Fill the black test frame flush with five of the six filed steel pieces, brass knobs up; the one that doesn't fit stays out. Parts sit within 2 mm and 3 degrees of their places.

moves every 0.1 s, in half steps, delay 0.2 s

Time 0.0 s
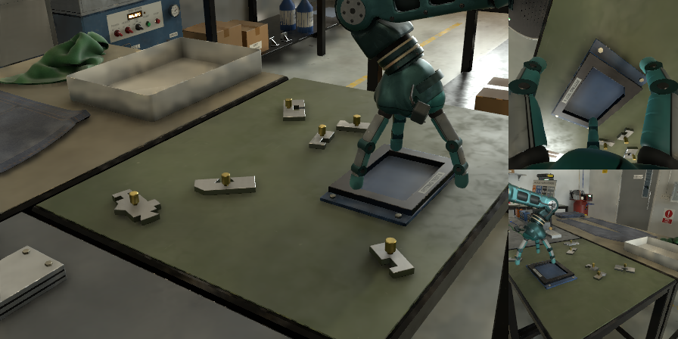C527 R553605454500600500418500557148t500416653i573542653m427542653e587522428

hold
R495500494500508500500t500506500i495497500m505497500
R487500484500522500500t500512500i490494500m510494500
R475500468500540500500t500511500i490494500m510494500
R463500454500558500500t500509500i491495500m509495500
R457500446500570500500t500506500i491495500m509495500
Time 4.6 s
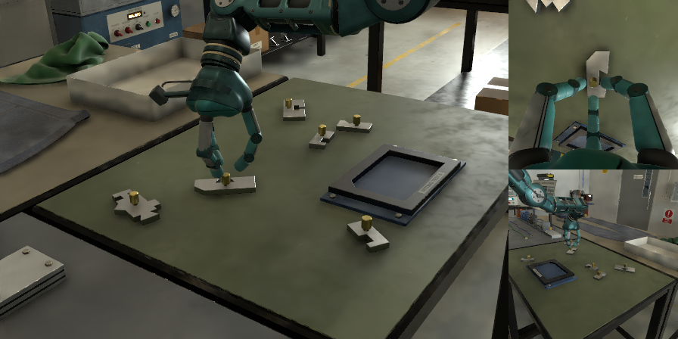C527 R485608471500600500547500588028t500478653i519511653m480511653e549538452

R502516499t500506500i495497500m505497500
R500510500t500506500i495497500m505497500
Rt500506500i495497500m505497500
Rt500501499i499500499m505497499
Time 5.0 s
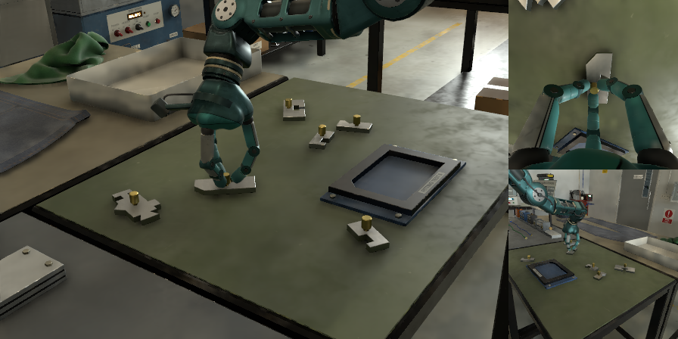C527 R485613471500600500548500588014t500486653i514508653m487508653e548537453

Rt500508496i490494494m510494494
Rt500520487i474485481m525486481
Rt500525484i468482475m530483475
R498500501m529484477
Rt500523486
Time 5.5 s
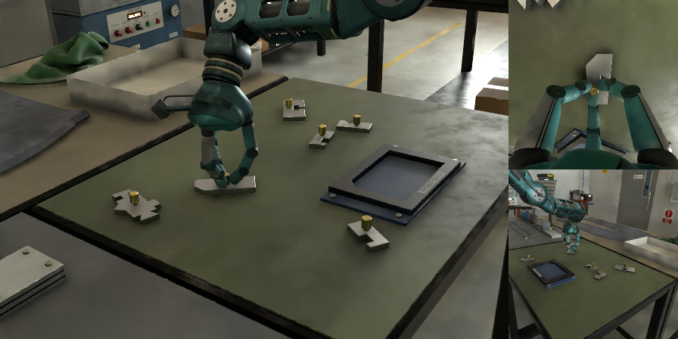C527 R485613471500600500548500588008t500489652i512507653m490506652e548537453

hold
hold
R501482502
R504464500
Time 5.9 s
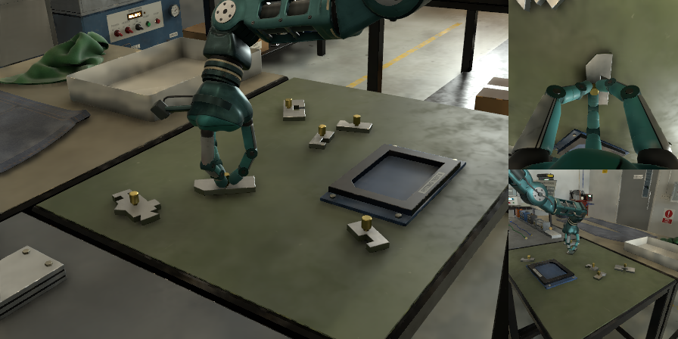C527 R485613471500600500548500588007t500489652i511507652m490506652e548537453

R521454496500506500500
R542452490500514500500
R568460484500522500500t500526483i467481472m532482473
R588472478502528499500t500528480i464479467m535480468
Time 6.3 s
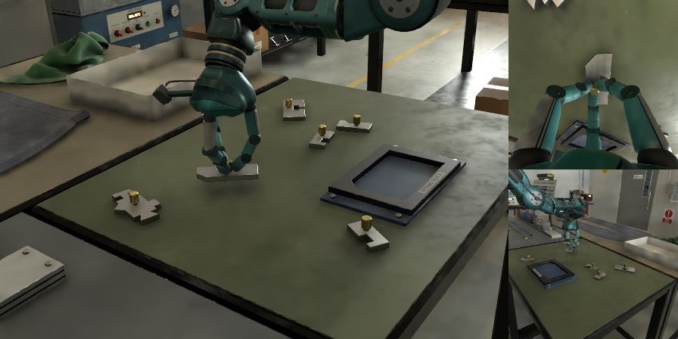C527 R487607471500600500550500587007t500489652i511507652m490506652e551540451

R603486477504534498500t500531477i461477462m537479463
R611492475502538499500t500531478
R617496474502540499500t500530478
R619498474504540498500m537479464
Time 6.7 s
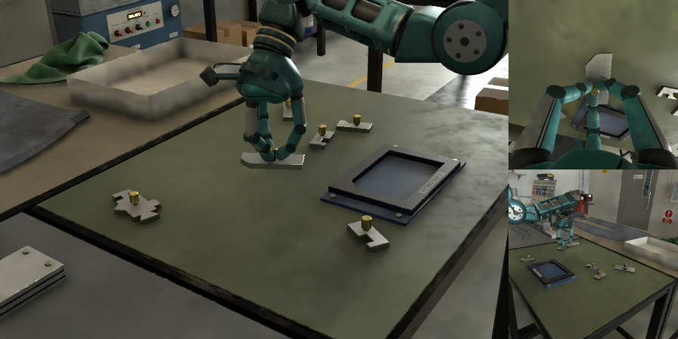C527 R508601466500600501569499573007t500490651i511507652m490506652e570553442

R617502474503540496500
R611508475501538497500
R591520481502532499500
R564528485504522498500
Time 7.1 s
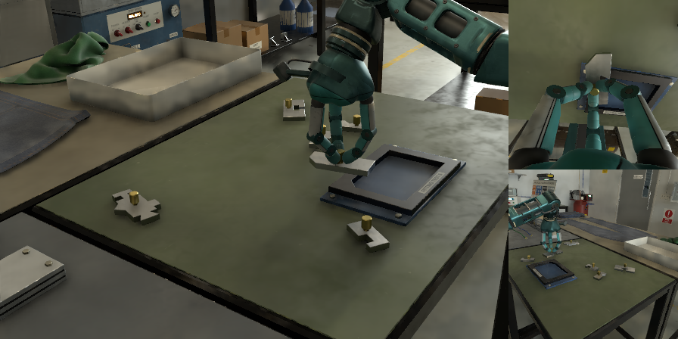C527 R530601461501600502585498552007t500490651i511507652m490506652e592559427

R534526492501512497500
R513518498
R501510502
R498502501502500499500
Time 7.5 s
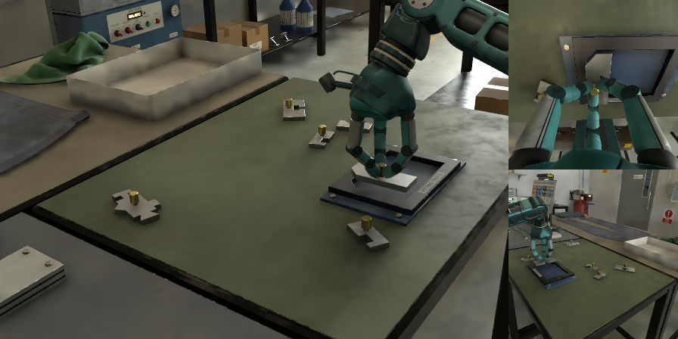C527 R545607458502600502593497536007t500490651i511507652m490506652e604559415

R500498500
hold
hold
hold
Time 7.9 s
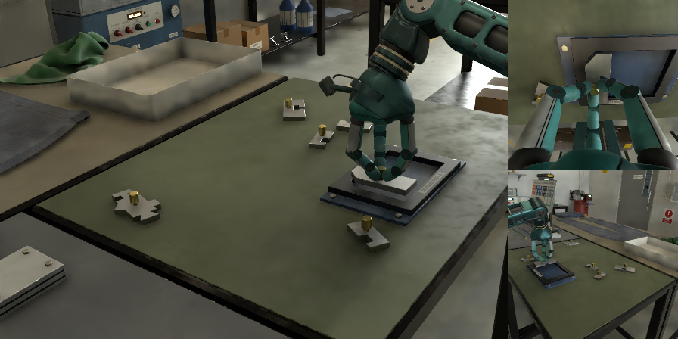C527 R545608458503600503593496536007t500490651i511507652m490506652e604559415

R498500501498500496500
R498502501494502492500
R501504502493502490500t500530479m538480464
R501506502m538480464
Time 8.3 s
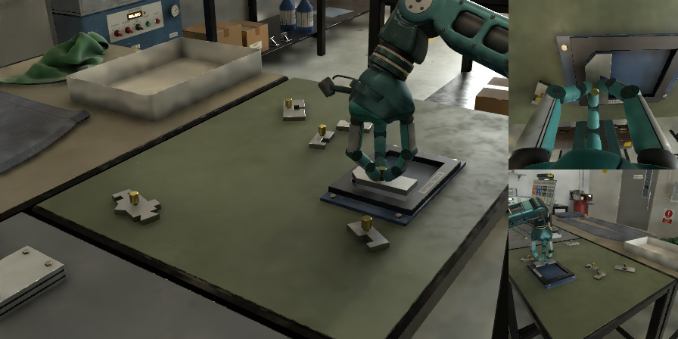C527 R545608458504600503593495536007t500490651i511507652m490506652e604559415

R498506501m538480464
R495504503m538480464
R495504503501500502500m538480464
R498506501504500504500m538480464
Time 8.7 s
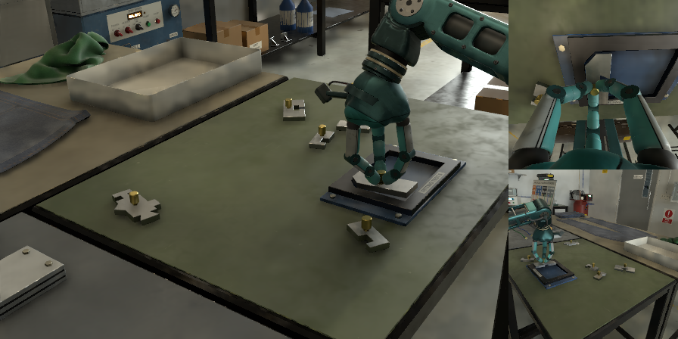C527 R545609458508600499593493535007t500490651i511507652m490506652e602559418

R501508497505502506500m538480463
R501508497505500506500m538480463
R501508497504500504500m538480463
R501506497502500504500m538480463
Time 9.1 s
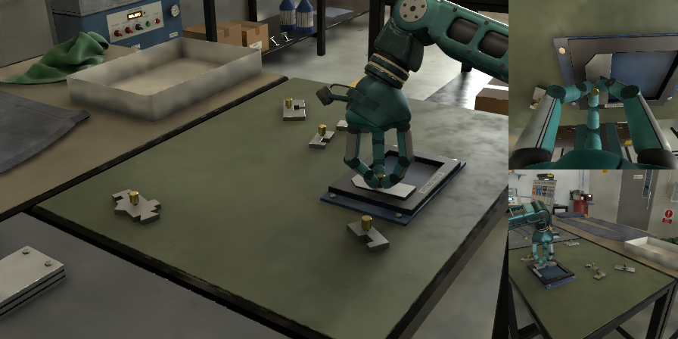C527 R545611458505600502594495535007t500490651i511507652m490506652e603559416

Rm538480463
R499502498m538480463
Rm538480463
R499504498t500526483i465480469m534482470
R499502498t500511494i483490490m516492490
Rt500499500i500500501m500500501
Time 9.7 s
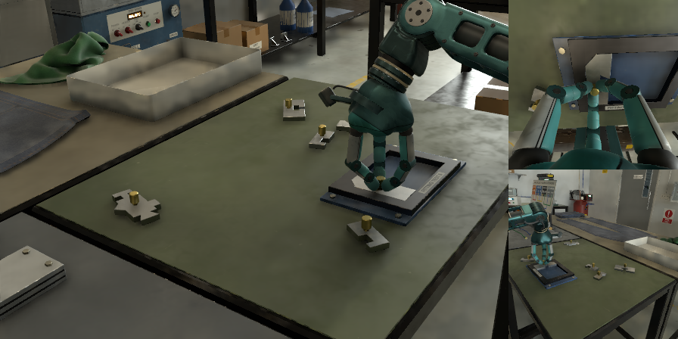C527 R545612458503600503594496535007t500490651i511507652m490506652e605559415

Rt500499500i501500500m499500500
R499502498t500499500i501501500m499501500
Rt500498500i501501499m499501499
R499500498t500496500i503501499m497502499
Rt500494500i504502499m495503499
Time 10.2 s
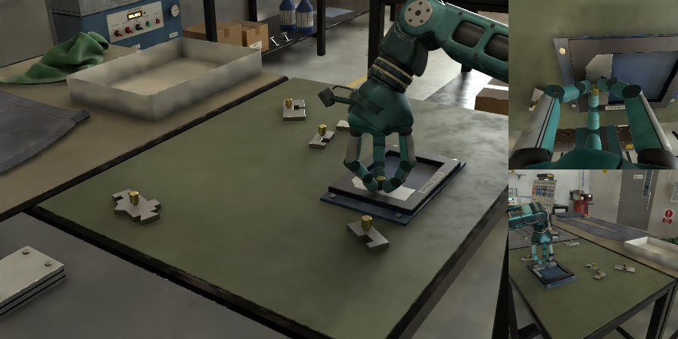C527 R545612458503600503594496535012t500488652i514508653m487507653e605559415

Rm496502500
Ri501501500m498501501
R500484504500502500500t500493501i504503500m495503501
R501466511500504500500t500492500i505503500m494504500
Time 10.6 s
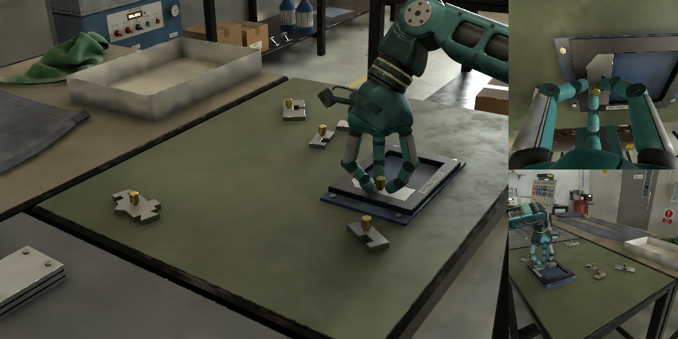C527 R545612458503600503594496535022t500482652i518510652m483510652e605559415

R499462543500512500500t500493500i505503500
R500466580500522500500t500497500m497502500
R500476607498530501500
R499486617498534501500
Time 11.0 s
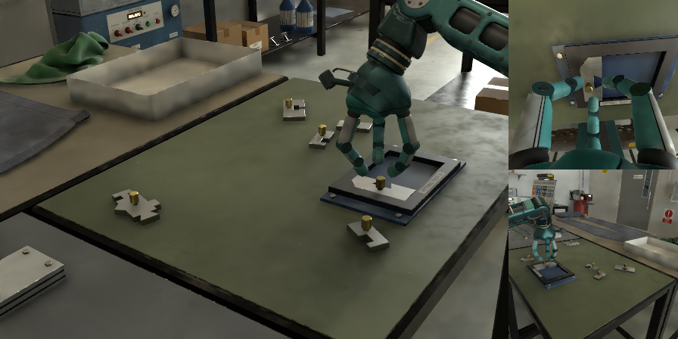C527 R545606464503600503596496529035t500474652i522513652m478513652e602559416

R498492620500534500500
R500496619501534502500
R501498618501534502500
R500500619501534502500
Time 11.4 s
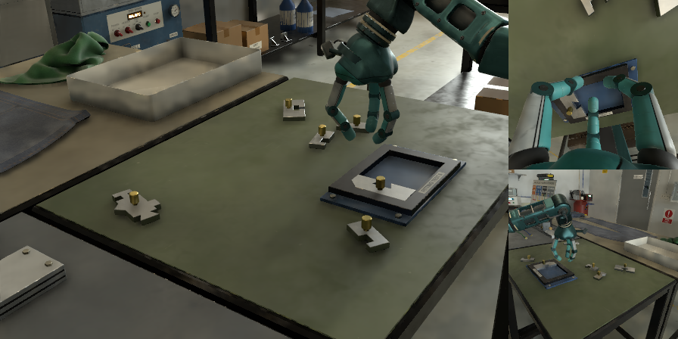C527 R544603489503600501600497504036t500474652i523513652m477513652e592559431

R500500619503536501500
R500502619503536501500
R500504619501534502500
R500506619501534502500
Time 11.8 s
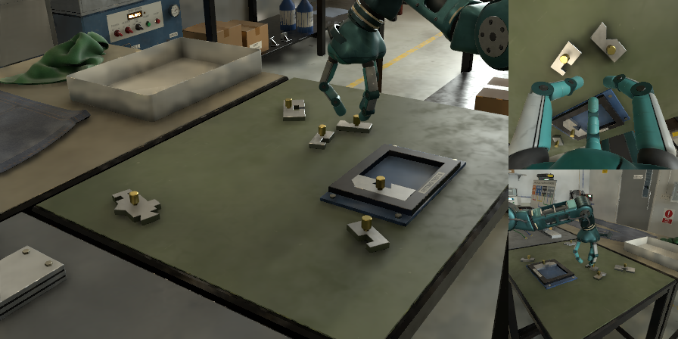C527 R544603515502600500598498478036t500474652i523513652m477513652e586555448

R499508613503532501500
R499510604503530501500
R499510579503524501500
R499506552503516501500
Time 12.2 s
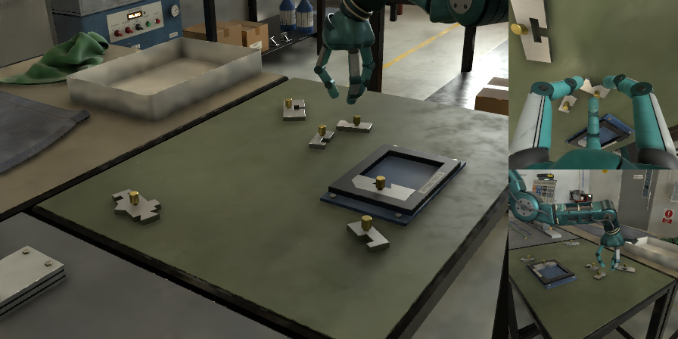C527 R544605539501600499589499455036t500474652i523513652m477513652e582545468

R499504525
hold
R499500498503500501500
hold
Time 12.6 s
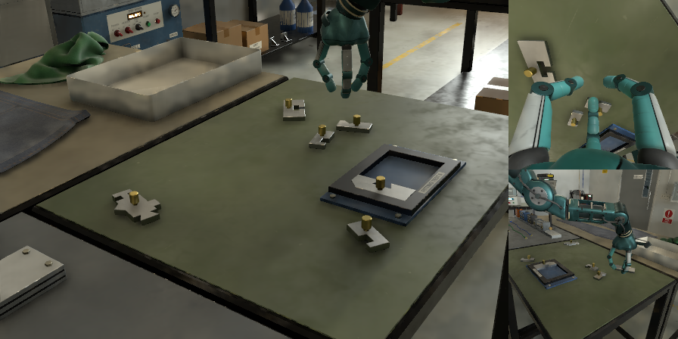C527 R544606549500600499584499446036t500474652i523513652m477513652e579536478

hold
hold
hold
B503500502
B514500509
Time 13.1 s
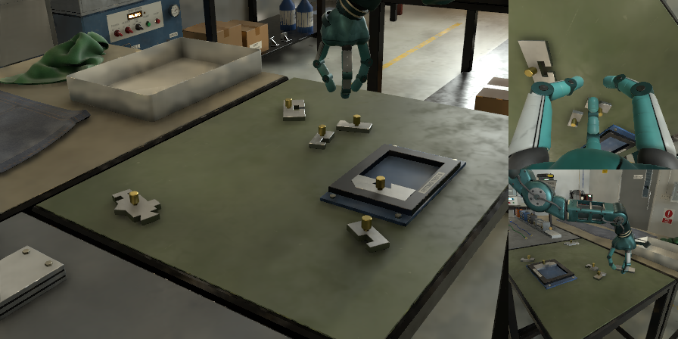C527 R544606549500600500584500446036t500474652i523513652m477513652e579537478

R498502501 B529501519
B541501527
R488508506 B542501527
B534501521
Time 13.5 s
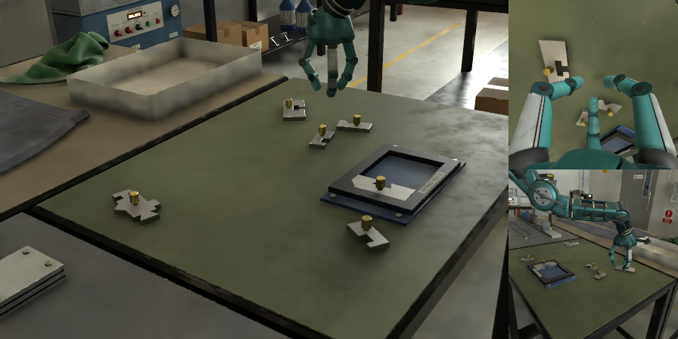C527 R533605551499600501586501450036t500474652i523513652m477513652e573537480

B518500512
hold
R518488491
hold
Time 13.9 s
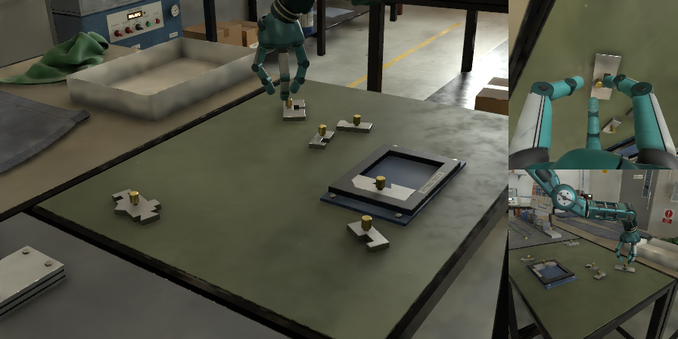C527 R513607556501600500589499454036t500474652i523513652m477513652e557537486

hold
hold
hold
hold
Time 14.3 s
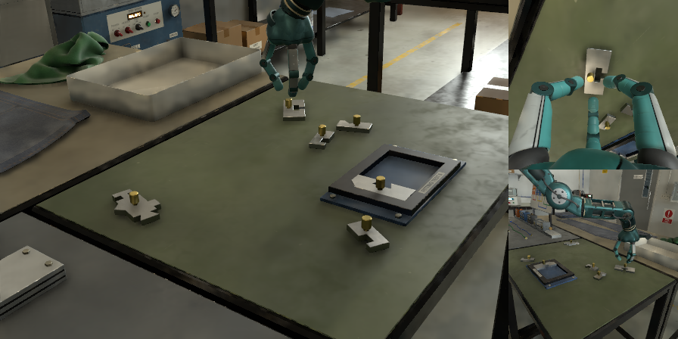C527 R517605554499600500589501454036t500474652i523513652m477513652e558537486

hold
hold
R503506501t500501500i499499500m501499500
R497520504t500505500i496498500m504498500
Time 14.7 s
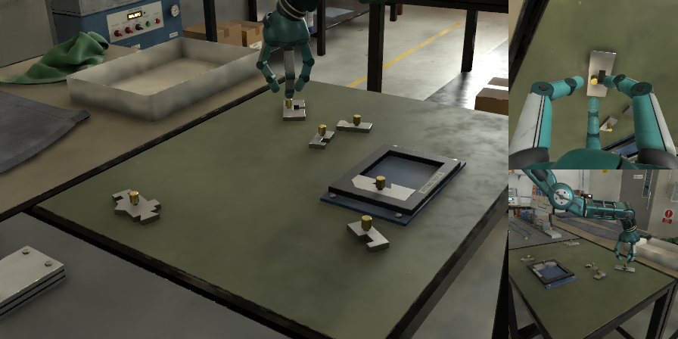C527 R516606554500600500589500454036t500474652i523513652m477513652e557537486

R496526504
R499528503t500505500i496497500m504498500
R503522501t500505500i496497500m504498500
R504514498t500505500i496497500m504498500
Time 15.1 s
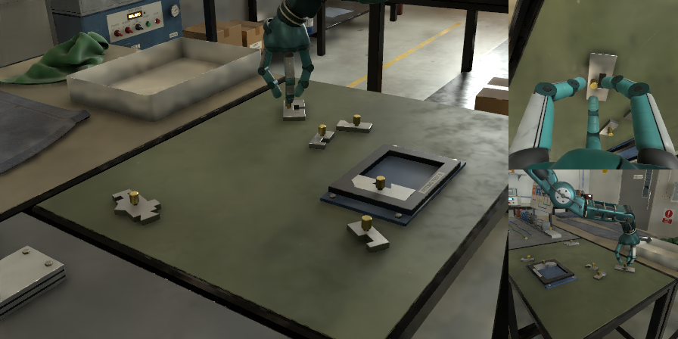C527 R516610555500600500589500454029t500478652i520512652m480511652e557536488

R502508499t500505500i496497500m504498500
Rt500505500i495497500m504498500
Rt500505500i495497500m504497500
Rt500499500i495497500m504497500
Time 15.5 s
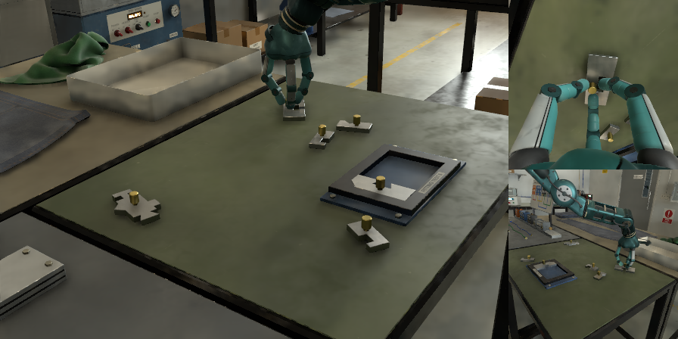C527 R516613555500600500589500454018t500484652i515509653m485509652e556534489

Rt500499500i495497500m505497500
R501502497t500507497i492496496m507496496
Rt500521490i477487483m523487484
Rt500531480i465480467m534480468
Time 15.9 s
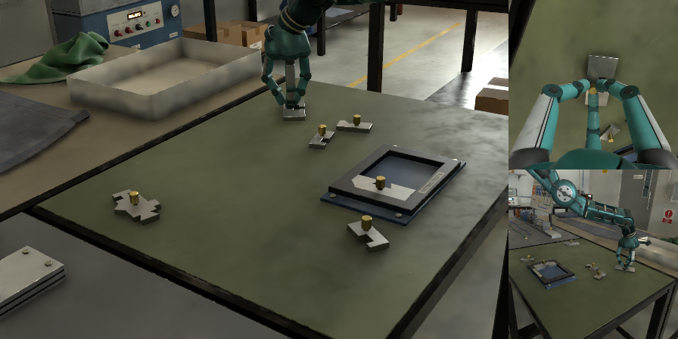C527 R516613555500600500589500454012t500485653i511506654m488507653e556534489

R498502501t500533477i463479463m537479464
Rt500532477
Ri464479465
hold
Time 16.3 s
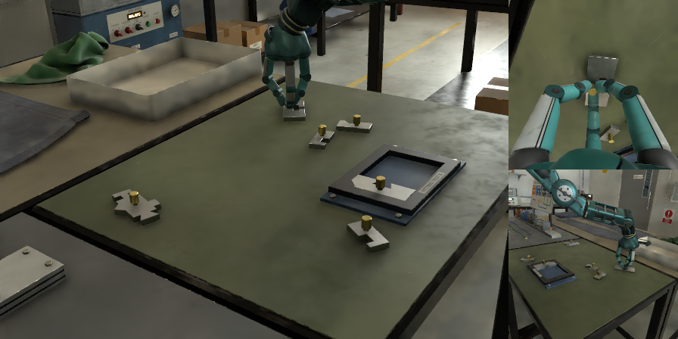C527 R516613555500600500589500454007t500488652i509505652m489506652e556534489

R500496500
R500484500
R501468497500494500500
R510454488499468498500
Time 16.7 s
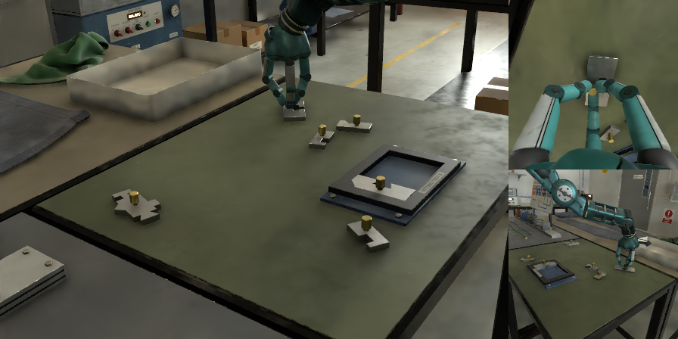C527 R516613555500600500589500454007t500488652i509505652m490506652e556534489

R520452481499440498500
R522460482499422498500
R520472486497414499500
R516480487497412499500
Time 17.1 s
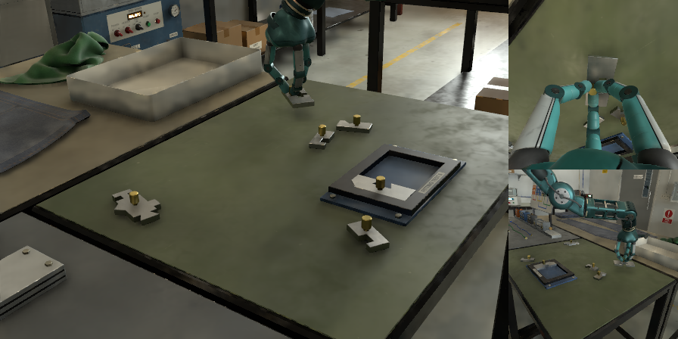C527 R519604552501600500598499482007t500488652i509505652m490506652e559536488

R516486487500412500500
R515488486504412500500
R515490486506414499500
R516492487508414498500
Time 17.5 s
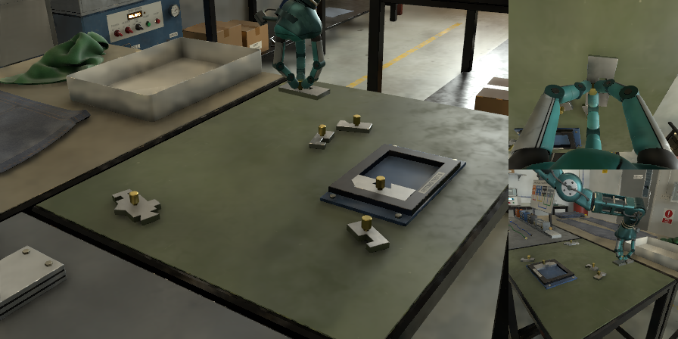C527 R522601550501600501592498538007t500488652i509505652m490506652e559529495

R513492491508414498500
R510494493509414495500i464480465m537480465
R510496493508414494500i464481465m537480465
R510498493506414495500i464481465m537480465
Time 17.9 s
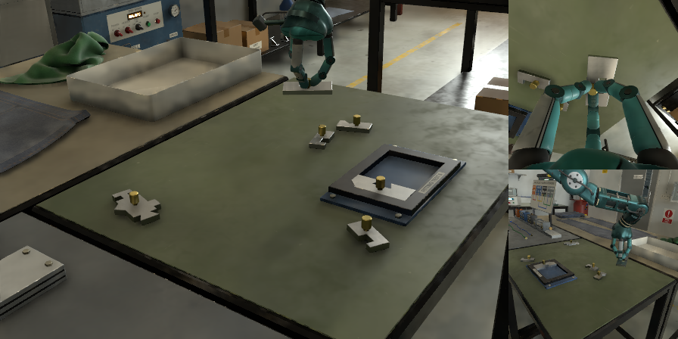C527 R525600547499600508551494586007t500488652i509505652m490506652e556523499

R509498491506414495500i464481466m537480465
R510498493504414494500t500532477i464481466m537480466
R508500494501414493500i464481466m537480466
R508500494498414492500i464481466m537480466
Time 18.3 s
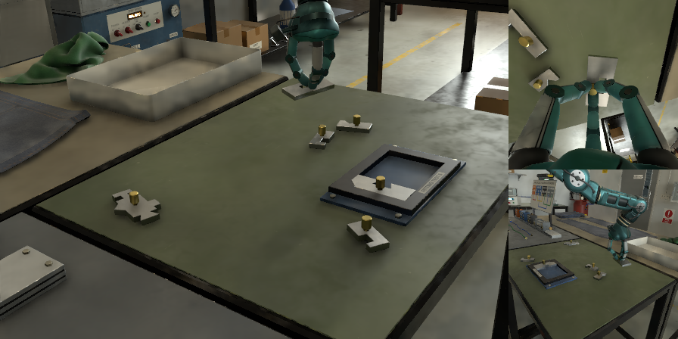C527 R528600546496599512481487597007t500488652i509505652m490506652e552521499

R509500491497414490500i464481466m537480465
R512500487495414489500i464481466m537480466
R512500485493414490500i464481466m537480466
R517500480491416491500i464481466m537480466
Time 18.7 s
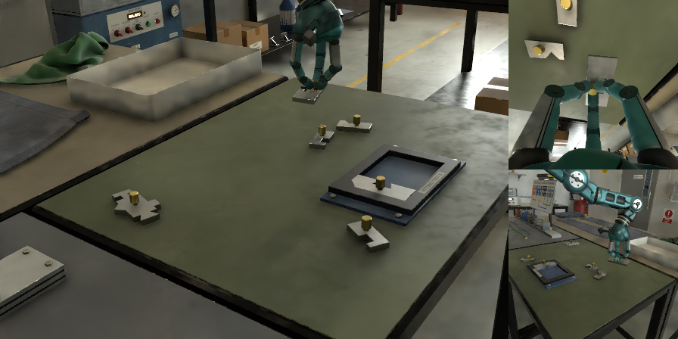C527 R529600545495600508431491572007t500488652i509505652m490506652e548522496

R520500472491418491500i464481466m537480466
R526500462497428495500i464481466m537480466
R529500452502440499500i464481466m537480465
R537500436502452504500i464481466m537480465
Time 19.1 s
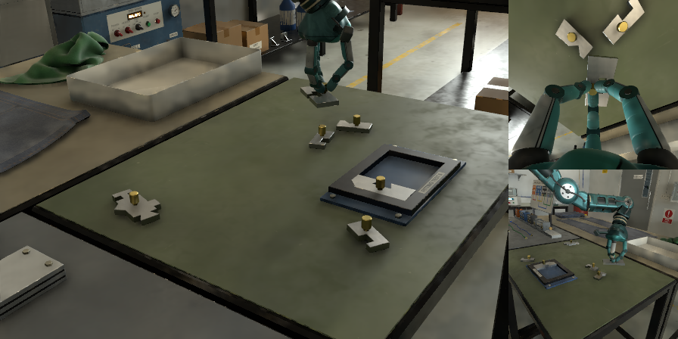C527 R534601540500600500401500511007t500488652i509505652m490506652e549532487

R544496424503458505500i463481466m537480465
R554496408503464505500i463482466m537480465
R558498397501470506500t500532476i463482466m537480465
R559500392497478504500i463482466m537480465
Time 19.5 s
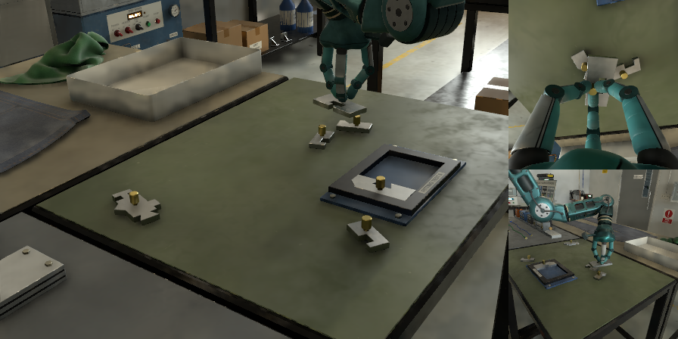C527 R541601528498600501402498480007t500488652i509505652m490506652e559550467

R559502390496484502500i463482466m537481465
R555506392496492502500i463482466m537481465
R553512392496496502500i463482466m537481465
R543516409496492500500i463482466m537481465
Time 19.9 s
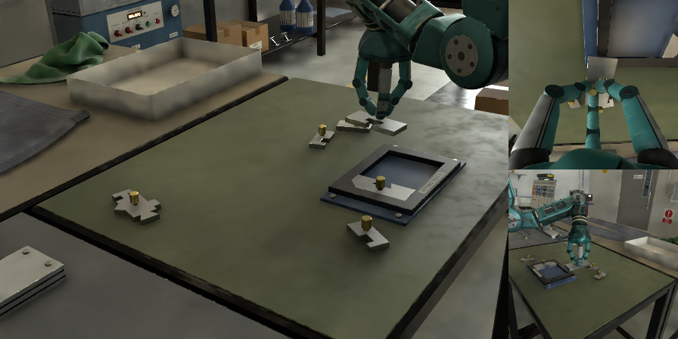C527 R555602501495600499408495462007t500488651i509505652m489506652e574559444

R533518432495486498500i463482466m537481465
R516518465496490497500i463482466m537481465
R504518489497496499500i463482467m537481466
Ri463482467m537481466
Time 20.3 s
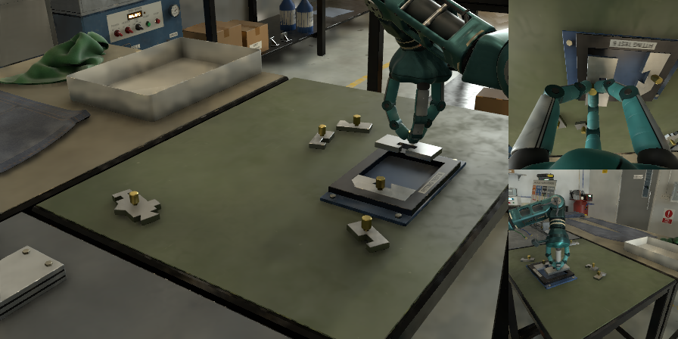C527 R564605484495600496411494455007t500488651i509505652m489506652e586559425

R501502502i463482466m537481465
Ri463482466m537481465
Ri463482466m537481465
R499498498499500498500i463483467m537481466
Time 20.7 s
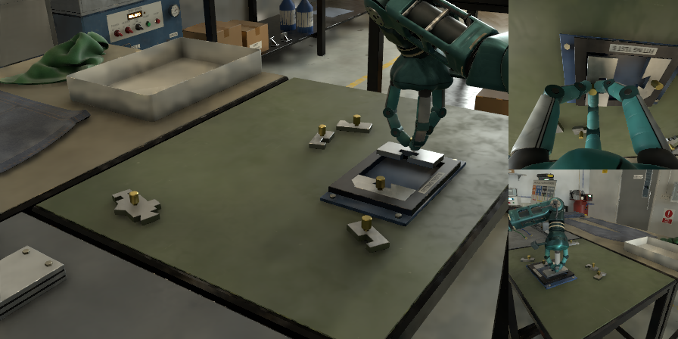C527 R564607484495600495411494455007t500488651i509505652m489506652e587559423

R499500498499500489500i463483467m537481466
R497502499498500483500i463483467m537481466
R497506499i463483466m537481465
R500508500i463483466m537481465
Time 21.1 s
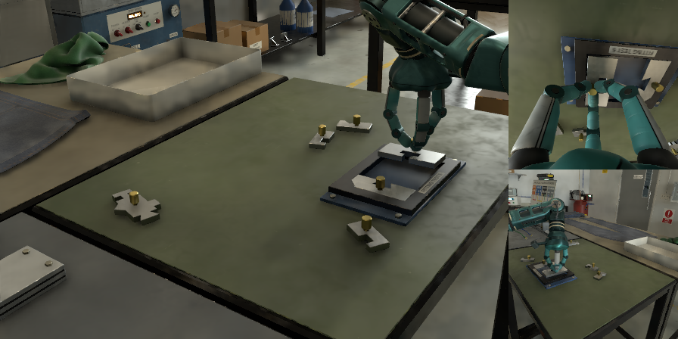C527 R564608483501600495411498455007t500488651i509505652m489506652e586559424

R498506501500500500500i463483466m537481465
R496504502i463483466m537481465
R497504504504500503500i463483466m537481465
R501508502504500504500i463483466m538481465
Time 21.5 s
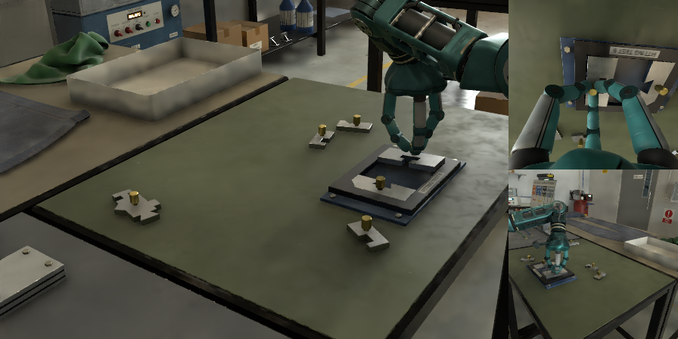C527 R564609483504600495411501455007t500488651i509505652m489506652e586559426

R504508500505500506500i463483466m537481465
R504508500505500506500i463483466m538481465
R504506500503500505500i463483466m538481465
Ri463483466m538481465
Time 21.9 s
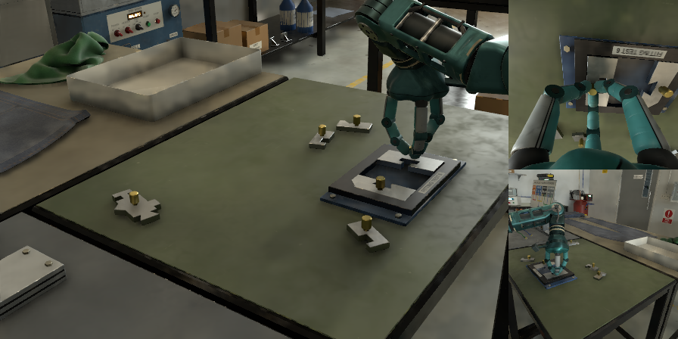C527 R564611484501600497411500455007t500488651i509505652m490506652e587559424

Ri463483466m538481465
Ri463483467m538481465
Ri463483467m538481465
R503504501t500519489i477490485m524488484
R503502501t500502499i497499499m503499499
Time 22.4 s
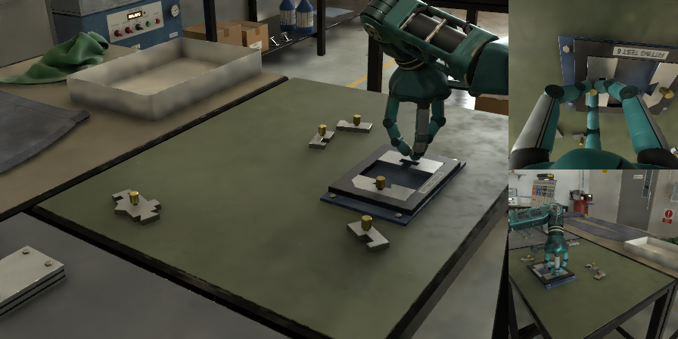C527 R564612484499600499411498455007t500488651i509505652m489506652e587559423

R503500501t500499500i501500500m499500500
Rt500499500
Rt500499499i501501499m499500499
Rt500498499i501501499m499501499
Rt500495500i505503499m497502499
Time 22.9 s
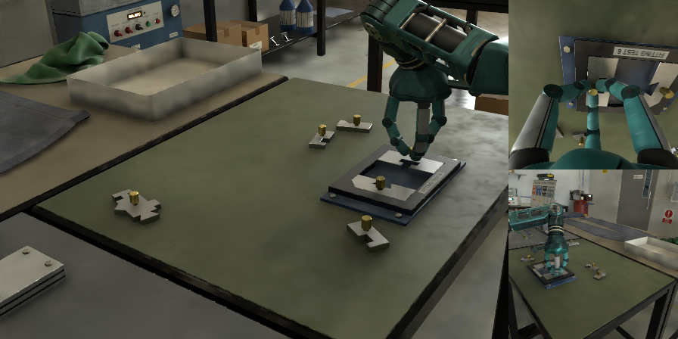C527 R564612484499600499411498455012t500486652i512507653m487507652e587559423

Rt500496501i505503500m496502500
Rt500497502
R496492500500502500500t500494501i505503501m495503501
R486474498500508500500t500492501i506503501m494504501
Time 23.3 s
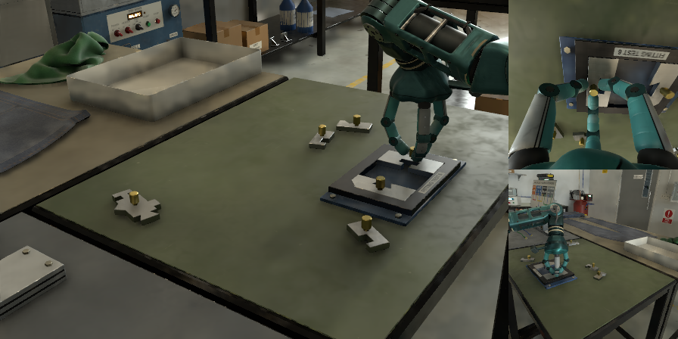C527 R565612484499600499411498455019t500482651i516509652m484509651e587559423

R461462502503502501500t500493500
R420466511504480503500i503502500
R390476517502464504500
R377484522500460500500
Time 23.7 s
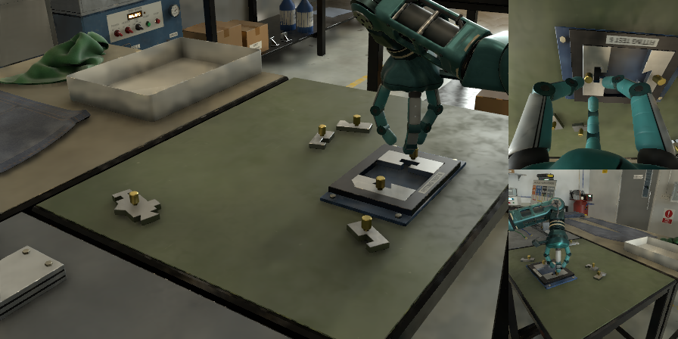C527 R559606484498600500411498455035t500474653i522513653m478513653e586559425

R371488525499466498500
R370492523499474498500
R370494523498480496500
R372496522497488495500
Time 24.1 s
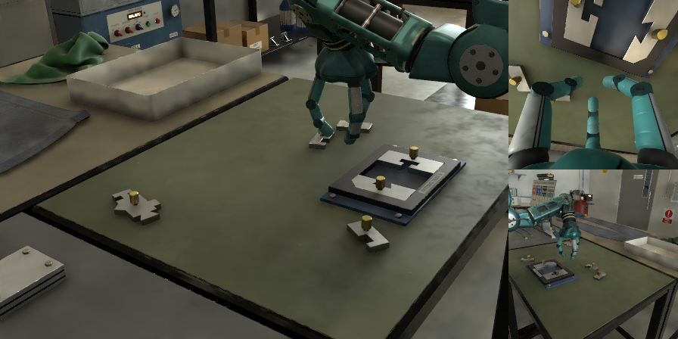C527 R532603489499600500426499433037t500473653i523513653m477513653e574559438

R373496519498496492500
R378498517498506492500
R389498511498516492500
R403500504497528495500
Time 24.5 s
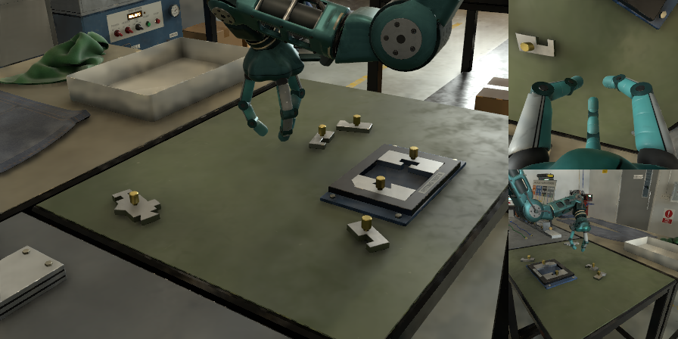C527 R504602493505600499431503428037t500473653i523513653m477513653e551553449

R418500497501542502500
R428498491503560510500
R440498488505576513500
R450498485506584517500
